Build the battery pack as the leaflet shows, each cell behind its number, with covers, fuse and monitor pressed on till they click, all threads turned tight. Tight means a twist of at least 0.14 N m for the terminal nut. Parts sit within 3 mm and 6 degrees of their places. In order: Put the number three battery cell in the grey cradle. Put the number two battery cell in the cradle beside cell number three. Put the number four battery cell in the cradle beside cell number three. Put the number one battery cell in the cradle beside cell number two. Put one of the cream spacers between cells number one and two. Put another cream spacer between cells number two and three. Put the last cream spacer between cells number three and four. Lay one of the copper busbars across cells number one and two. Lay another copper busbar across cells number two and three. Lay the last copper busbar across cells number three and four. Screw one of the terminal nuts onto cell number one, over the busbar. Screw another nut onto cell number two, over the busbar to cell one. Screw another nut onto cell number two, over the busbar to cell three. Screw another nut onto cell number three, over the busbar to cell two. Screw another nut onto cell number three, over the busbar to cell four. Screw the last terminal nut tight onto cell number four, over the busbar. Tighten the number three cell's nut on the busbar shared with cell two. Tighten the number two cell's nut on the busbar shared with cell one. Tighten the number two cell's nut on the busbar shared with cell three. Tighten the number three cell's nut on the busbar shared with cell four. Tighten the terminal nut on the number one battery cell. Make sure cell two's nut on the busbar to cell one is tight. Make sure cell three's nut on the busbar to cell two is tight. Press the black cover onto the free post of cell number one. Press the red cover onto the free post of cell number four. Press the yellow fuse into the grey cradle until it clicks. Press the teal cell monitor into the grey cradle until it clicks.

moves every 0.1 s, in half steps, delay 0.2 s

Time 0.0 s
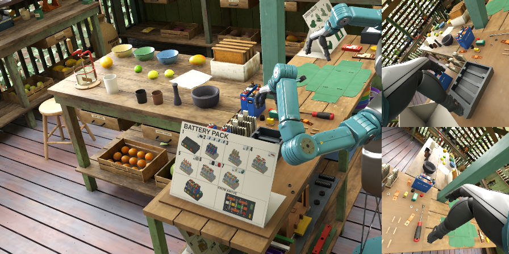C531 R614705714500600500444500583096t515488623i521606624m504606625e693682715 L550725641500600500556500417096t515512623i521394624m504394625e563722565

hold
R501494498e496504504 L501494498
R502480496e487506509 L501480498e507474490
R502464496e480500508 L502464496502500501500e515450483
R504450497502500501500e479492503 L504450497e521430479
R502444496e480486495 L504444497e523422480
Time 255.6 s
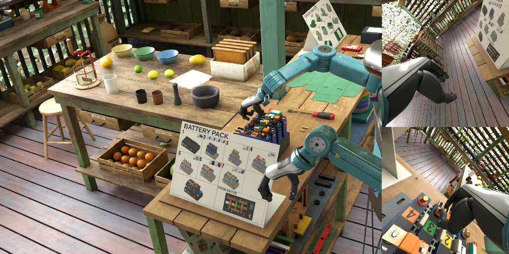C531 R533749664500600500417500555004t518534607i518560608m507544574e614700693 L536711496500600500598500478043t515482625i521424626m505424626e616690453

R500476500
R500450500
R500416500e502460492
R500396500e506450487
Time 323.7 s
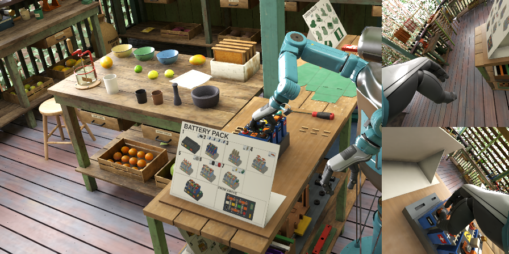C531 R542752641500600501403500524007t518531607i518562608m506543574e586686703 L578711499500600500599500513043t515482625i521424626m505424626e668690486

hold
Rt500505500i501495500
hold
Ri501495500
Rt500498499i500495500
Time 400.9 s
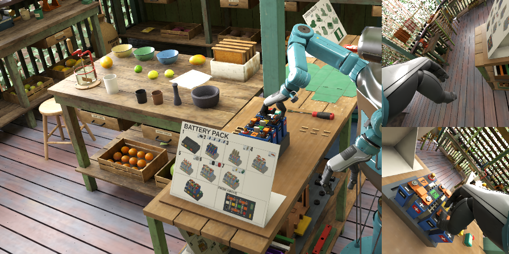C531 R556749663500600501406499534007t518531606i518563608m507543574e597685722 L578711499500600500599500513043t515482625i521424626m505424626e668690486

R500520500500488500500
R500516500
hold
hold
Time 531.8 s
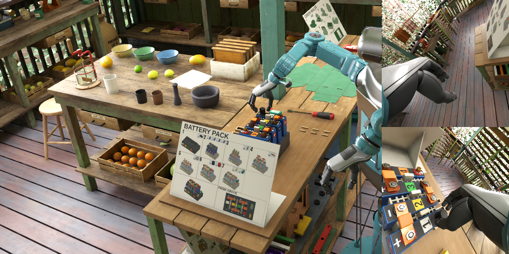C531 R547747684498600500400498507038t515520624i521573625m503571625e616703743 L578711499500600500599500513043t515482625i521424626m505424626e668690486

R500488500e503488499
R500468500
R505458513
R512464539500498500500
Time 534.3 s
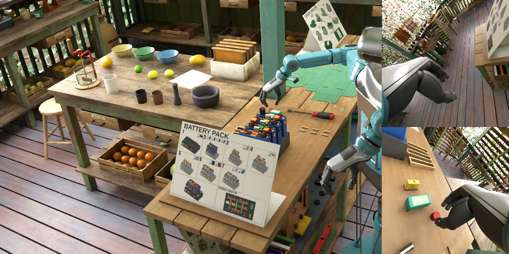C531 R566778749500600500400500494034t515522624i521571626m504571625e662726751 L578711499500600500599500513043t515482625i521424626m505424626e668690486

R498534499
R500532500
R500526500500498500500
R500516500
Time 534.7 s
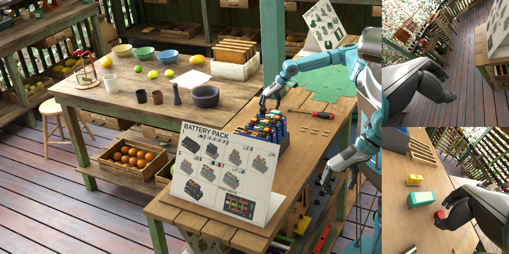C531 R566784749500600500400500493041t515519624i521575626m504575625e661725752 L578711499500600500599500513043t515482625i521424626m505424626e668690486

R500506500
hold
hold
Rt500503500i500496500m500497500
Rt500505500i500494500m500495500
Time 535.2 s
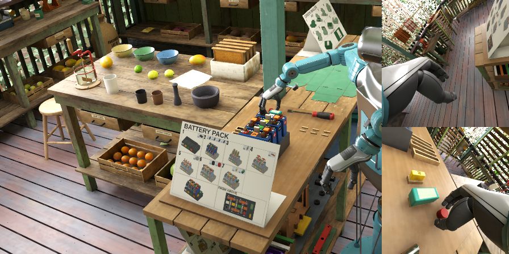C531 R566787749500600500400500492041t515519624i521575626m504575625e660725752 L578711499500600500599500513043t515482625i521424626m505424626e668690486

Rt500505500i500494500
Rt500504500i500494500m500495500
Rt500504500i500494500m500495500
Ri500494500m500495500
Rt500504500i500494500m500495500
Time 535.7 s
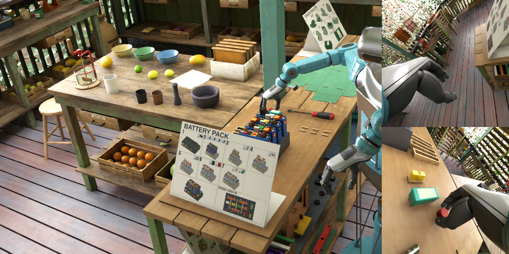C531 R566787749500600500400500492030t515524624i521568626m504570625e660725752 L578711499500600500599500513043t515482625i521424626m505424626e668690486

Rt500504500i500494500m500495500
Rt500504500i500494500m500495500
Rt500499500i500499499m500495500
Rt500504499i500496499m500499500
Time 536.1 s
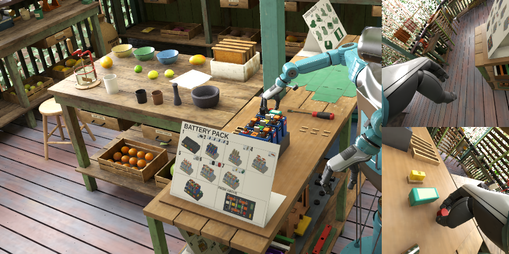C531 R566787749500600500400500492019t515528624i521561626m504563625e660725752 L578711499500600500599500513043t515482625i521424626m505424626e668690486

Rt501511497i500493497m500499498
Rt501518495i499490497m500498498
Ri499490496m500496498
Ri499489496m500495498
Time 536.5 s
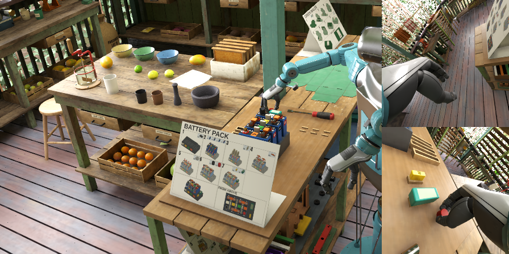C531 R566787749500600500400500492017t515528624i521559626m504562625e660725752 L578711499500600500599500513043t515482625i521424626m505424626e668690486

Rt502515496
hold
hold
R498478499
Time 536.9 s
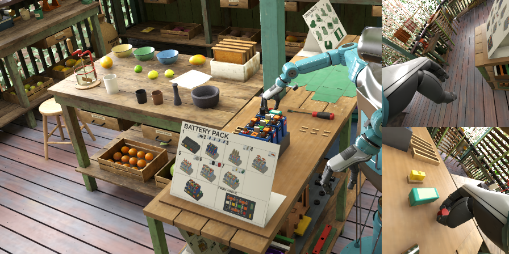C531 R566787749500600500400500492016t515530624i521558625m504562625e660725752 L578711499500600500599500513043t515482625i521424626m505424626e668690486

R494454495e500500500
R475430479499494497500e479496503
R453418459500486496500
R433416442500480496500
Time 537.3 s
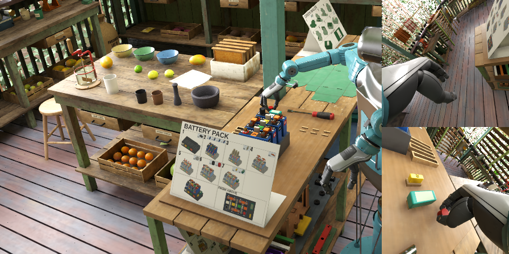C531 R565783749500600500400500492015t515530624i521558625m504562625e660725752 L578711499500600500599500513043t515482625i521424626m505424626e668690486

R423420430501476494500
R420420422501474494500
R421422416501474494500
R425426409503474495500
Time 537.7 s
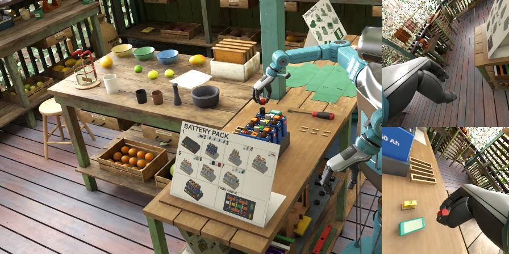C531 R553766738503600501402503480015t515530624i521558625m504562625e646719753 L578711499500600500599500513043t515482625i521424626m505424626e668690486

R430430403503472495500
R437434397503470495500e402440454
R442438393503470495500e409438446
R450444386503470495500
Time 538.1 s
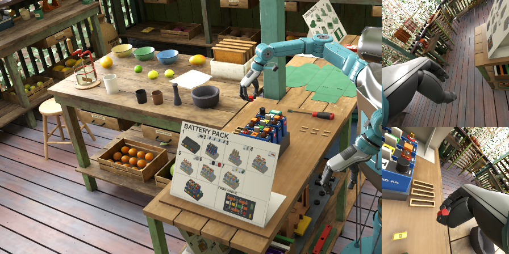C531 R538751719508600503408508461015t515530624i521558625m504562625e624707748 L578711499500600500599500513043t515482625i521424626m505424626e668690486

R458454378504470496500
R467462372504468496500t503515495
R478470369504468496500
R489478365505468494500e437472420
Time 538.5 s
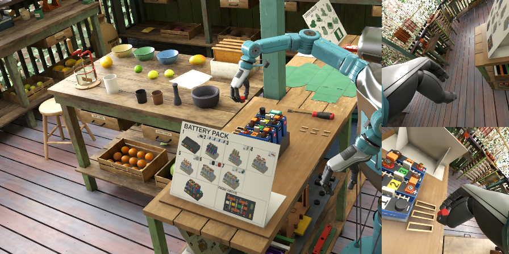C531 R527739696511599508419513443015t515530624i521558625m504562625e606696735 L578711499500600500599500513043t515482625i521424626m505424626e668690486

R498488365505470494500e445470417
R504500370504470496500
R509512384504474497500
R508526417503482499500
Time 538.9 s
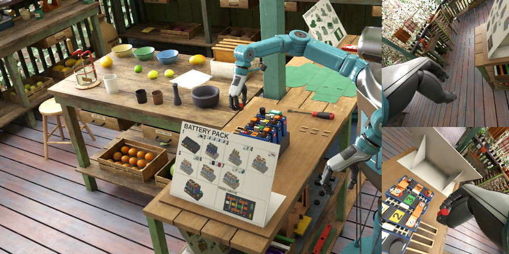C531 R524734668513598514435519426015t515530624i521558625m504562625e592690718 L578711499500600500599500513043t515482625i521424626m505424626e668690486

R505534453500490500500
R502526483500496500500
hold
R500502500
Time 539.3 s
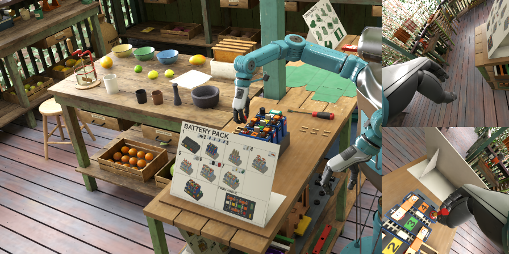C531 R526739650512598518446522419015t515530624i521558625m504562625e586691708 L578711499500600500599500513043t515482625i521424626m505424626e668690486

hold
hold
R499514502495502497500
R499526502489504495500
R499528502
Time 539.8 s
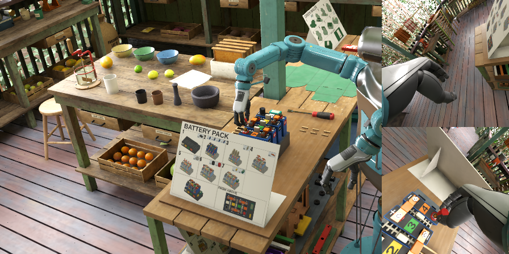C531 R526740650512598518447522418015t515530624i521558625m504562625e586692708 L578711499500600500599500513043t515482625i521424626m505424626e668690486

R499518502
R502508501498500499500
R503504504
R502502505
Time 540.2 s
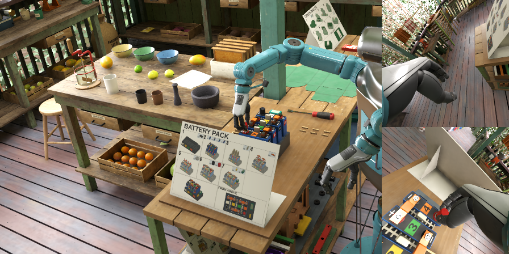C531 R526745650514598514446519418015t515530624i521558625m504562625e585695709 L578711499500600500599500513043t515482625i521424626m505424626e668690486

R503502504499500502500
R504502504493500505500e509498518 Le500502500
R504502506487500509500
R503502508484500510500
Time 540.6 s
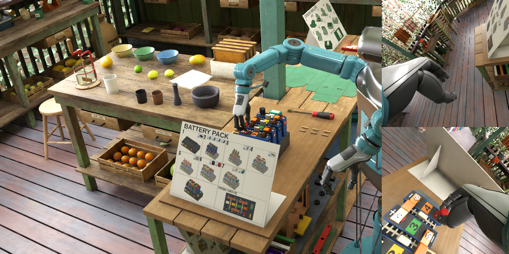C531 R526745650514598513446518418015t515530624i521559625m504562625e586695711 L578711499500600500599500513043t515482625i521424626m505424626e668690486

R504502506483500512500
R504506506483500512500
R502508505484500510500
R501508503488500505500
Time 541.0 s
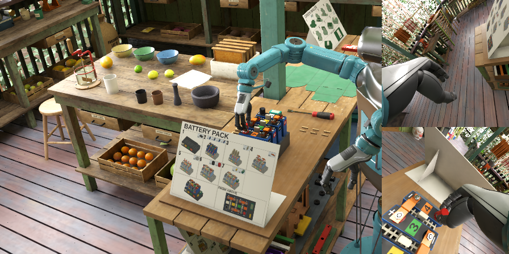C531 R527746651507600502445506417015t515530624i521559625m504562625e589697717 L578711499500600500599500513043t515482625i521424626m505424626e668690486

hold
R500500500499500502500
hold
hold
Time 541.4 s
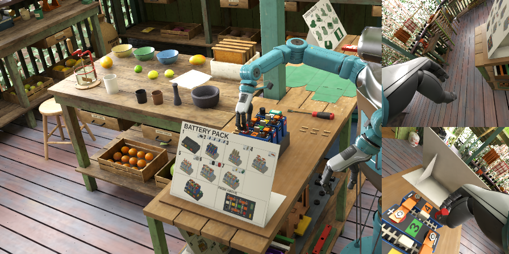C531 R527747651502600494445496417015t515530624i521559625m504562625e591700722 L578711499500600500599500513043t515482625i521424626m505424626e668690486

hold
R500506500t503521493i499484494m500493497
R500512500t503524492i499483493m500492497
R500516500i499482493m501491497
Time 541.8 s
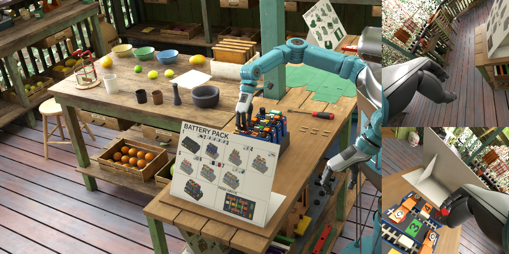C531 R527747651502600494445496417015t515530624i521558625m504562625e592700722 L578711499500600500599500513043t515482625i521424626m505424626e668690486

R500516500t503524491
R500518500t503525491
R499524502
R499524502
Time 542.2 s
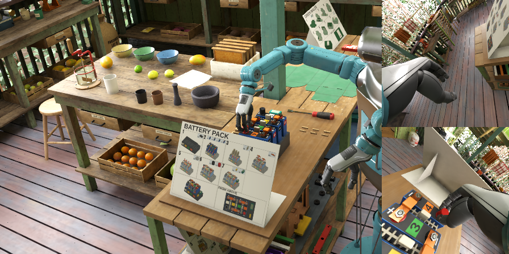C531 R527748651501600494445496417014t515530624i522557625m505561625e592701722 L578711499500600500599500513043t515482625i521424626m505424626e668690486

R499520502
R501508503
R499496502
R499492502
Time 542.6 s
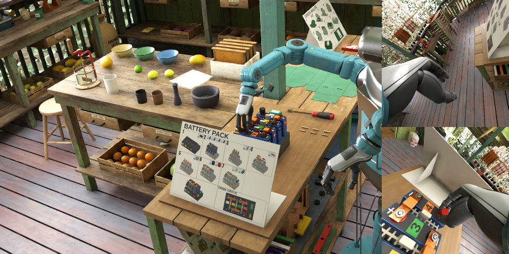C531 R527749651501600494445495417013t516530624i522556625m505561625e591701722 L578711499500600500599500513043t515482625i521424626m505424626e668690486

R499488502
hold
hold
Rt502519494i498487495m500493497
Rt500506498i499496498m500498499
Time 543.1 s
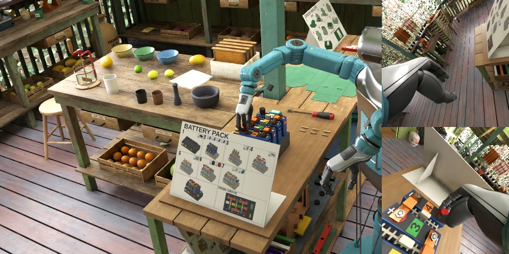C531 R527748651502600494445496417014t516531624i522557626m505561625e591701722 L578711499500600500599500513043t515482625i521424626m505424626e668690486

Rt500499500i500501500m500501500
Rt500499500m500501500
Rt500499500i500501500m500502500
Rt500499500i500501500m500502500
R500498500t499495499i500506499m500505499
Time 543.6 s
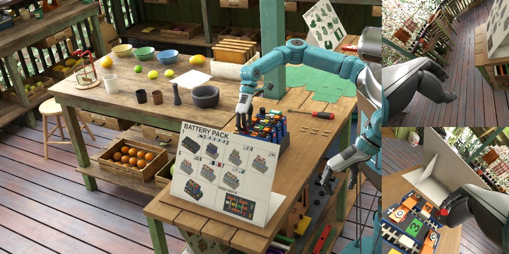C531 R527747651502600494445496417019t517528624i522560626m504564626e592701722 L578711499500600500599500513043t515482625i521424626m505424626e668690486

Rt499492500i500513499m500507500
Rt499494500i499511499m500505500
Rt499499500i499505500
hold
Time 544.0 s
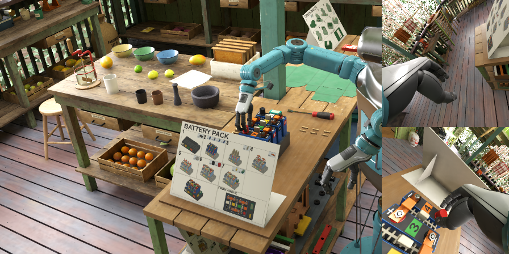C531 R527747651502600494445496417032t516522624i522569625m504570625e592700722 L578711499500600500599500513043t515482625i521424626m505424626e668690486

hold
R500498500
R500486500
R500472500
R500466500e502478496
R500468500
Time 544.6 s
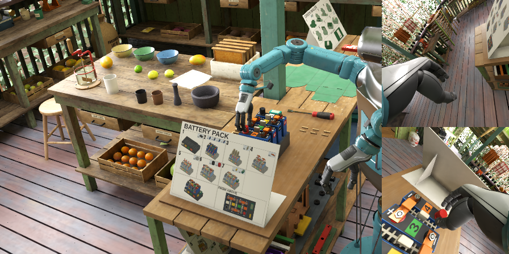C531 R527746651502600494445496417034t515522624i521571625m504571625e592700722 L578711499500600500599500513043t515482625i521424626m505424626e668690486

R500480500
hold
hold
hold
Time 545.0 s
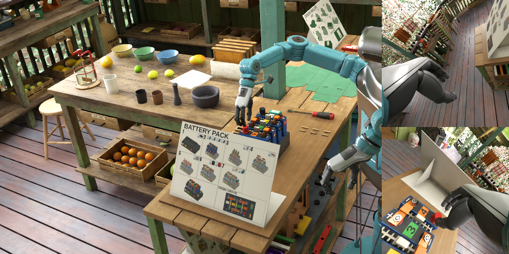C531 R527740651502600494445496417034t515522624i521571625m504571625e592697721 L578711499500600500599500513043t515482625i521424626m505424626e668690486

hold
Rt500499501i500502501
Rt500492502i499510502m500491494
Rt500480502i497522502m501478478
Rt500472499i495528498m501474459
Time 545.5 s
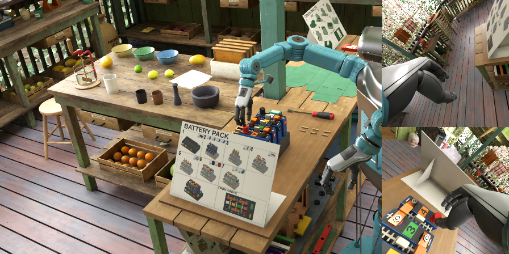C531 R527740651502600494445496417035t515522625i521573626m504570625e592697721 L578711499500600500599500513043t515482625i521424626m505424626e668690486

Rt500474497i495523496m500484461
Ri498512496m501495477
Ri498507497m501499492
Rm501500495
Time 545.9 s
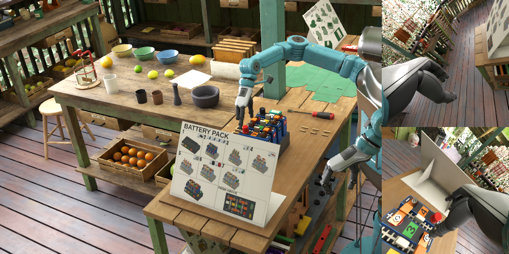C531 R527740651502600494445496417065t515492624i517601625m505543582e592697721 L578711499500600500599500513043t515482625i521424626m505424626e668690486

Rm500500495
R507488504500496500500t500505501i499495500
R520470510500490500500t500510501i500490500
R546464525500476500500t500513501i500491500
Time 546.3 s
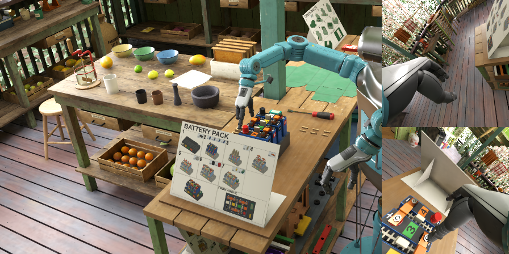C531 R527740651502600494445496417069t515488623i515601625m506543575e592697721 L578711499500600500599500513043t515482625i521424626m505424626e668690486

R579474544503458499500t500513500i500494498
R602490560503442499500t500512500i500493499
R612502571503432499500t500512500i500489500e552522557 Le502500501
R605512581502428501500t500505500i500495500e553520551
